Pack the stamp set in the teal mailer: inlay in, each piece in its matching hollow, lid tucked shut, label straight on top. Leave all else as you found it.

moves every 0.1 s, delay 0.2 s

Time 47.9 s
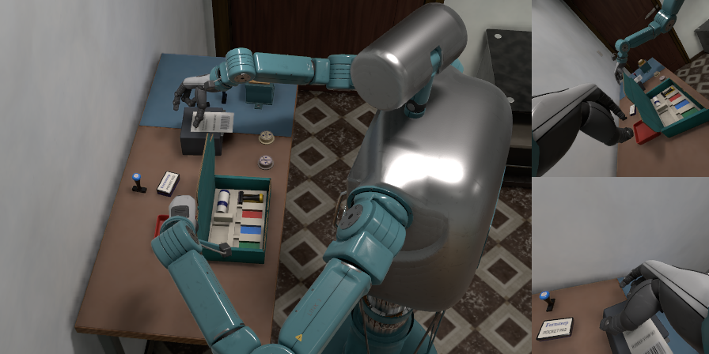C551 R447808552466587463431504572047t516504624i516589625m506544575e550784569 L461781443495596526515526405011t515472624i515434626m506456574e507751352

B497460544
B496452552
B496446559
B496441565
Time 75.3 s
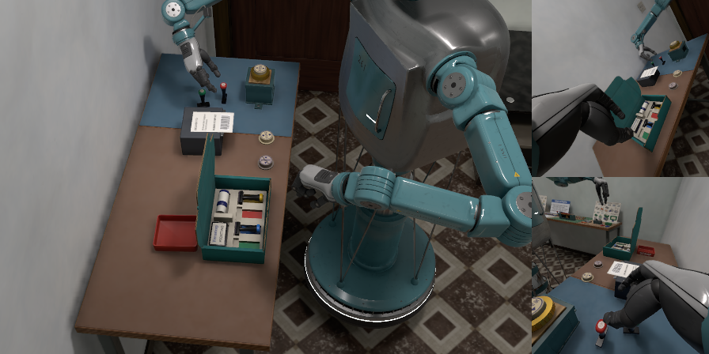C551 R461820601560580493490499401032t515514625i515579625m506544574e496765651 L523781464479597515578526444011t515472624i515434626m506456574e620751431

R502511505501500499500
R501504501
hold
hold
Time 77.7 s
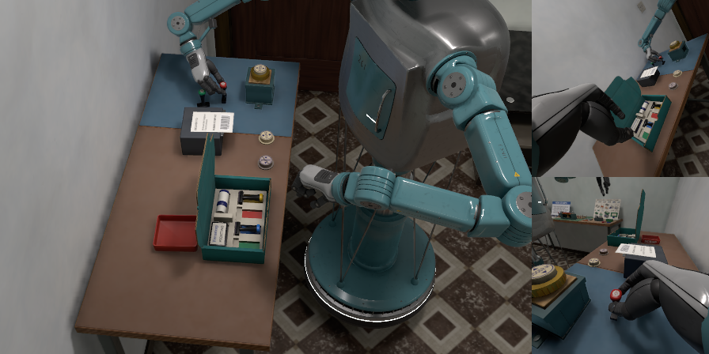C551 R467833605562578493489500401002t515533624i516557625m506544571e498770650 L523781464479597515578526444011t515472624i515434626m506456574e620751431

R500498499t501506498i501495498m500500497
R501491498i501494498m500500497
R502481494501500501500m500500497
R506472485502500503500
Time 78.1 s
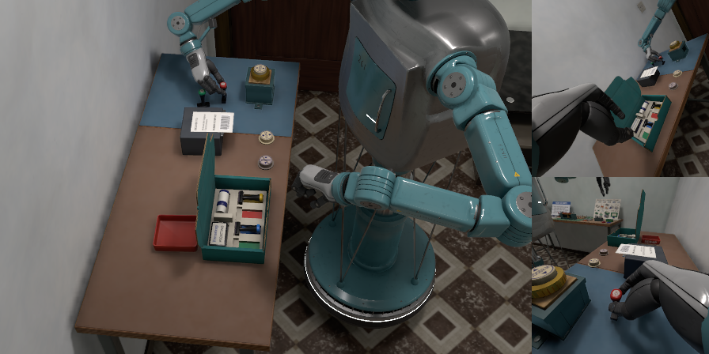C551 R467832604563578493489500401002t515533624i516558625m506544568e498769651 L523781464479597515578526444011t515472624i515434626m506456574e620751431

R510466475503500505500
R514467466504501507500
R516470461504501508500t501507498i501492498m500501499
R517473457504500510500t501506499i501494499
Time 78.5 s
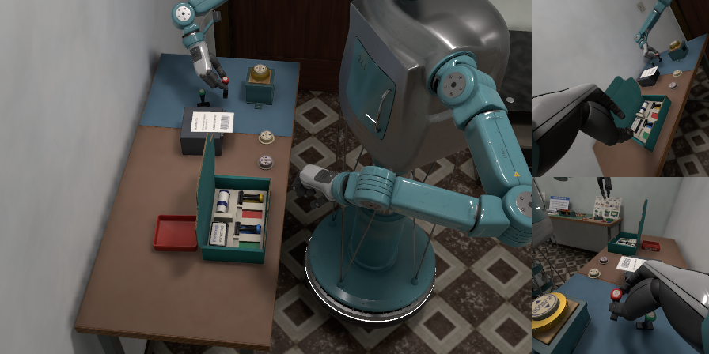C551 R471819595557582497489504401002t515533624i516558625m506544566e500762658 L523781464479597515578526444011t515472624i515434626m506456574e620751431

R517476455504500512500i501494498e494489498
R517480453503500514500e491490493
R516483452503500516500t501508498i501492497
R516488451502500519500t501507498i500494498m500500499
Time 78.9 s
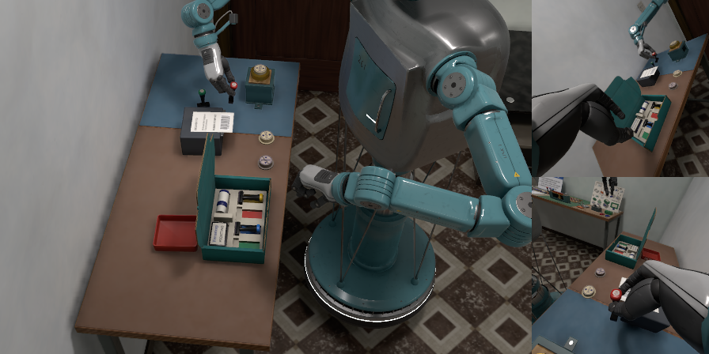C551 R477809576541591502488508401003t515533625i516557626m506545565e498758658 L523781464479597515578526444011t515472624i515434626m506456574e620751431

R515493451501499522500
R513499451500499524500
R511504450499499525500i501494498
R510509450498499523500i501493498m500500501
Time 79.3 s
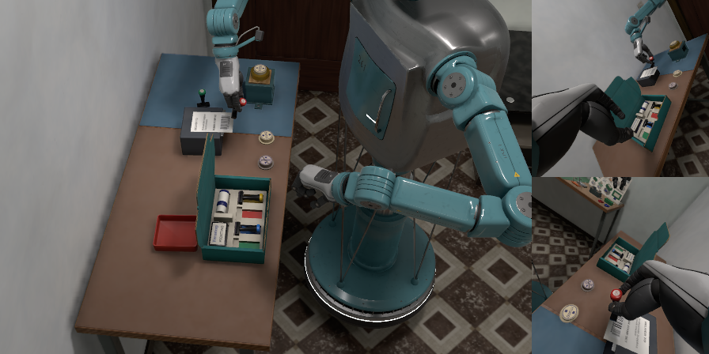C551 R483806555510599505487506401003t515533624i516557625m506545564e492758647 L523781464479597515578526444011t515472624i515434626m506456574e620751431

R509511450498499522500t501508498i501492498m500499500
R509514451499499520500t501510497i501491497m500500499
R509516451499500518500t502511497i502489496
R508517452499501516500t501512496i502488495
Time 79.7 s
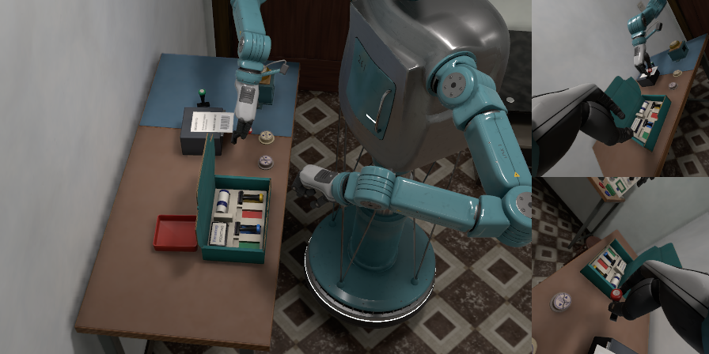C551 R486810533478598502488500401002t515533624i516557626m506545564e488766628 L523781464479597515578526444011t515472624i515434626m506456574e620751431

R508518452499501515500t501513496i502487495m500500499e506517448
R508521453500501514500
R507522454500501513500
R506525457500501512500
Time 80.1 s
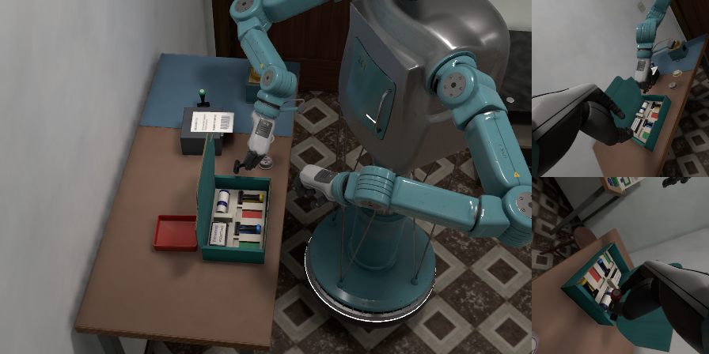C551 R490817512458591501487495401002t516534624i516557625m506545563e490773605 L523781464479597515578526444011t515472624i515434626m506456574e620751431

R505526463500501510500
R504524476501500507500
R501519488501500504500
R499512496t502511497i502490497
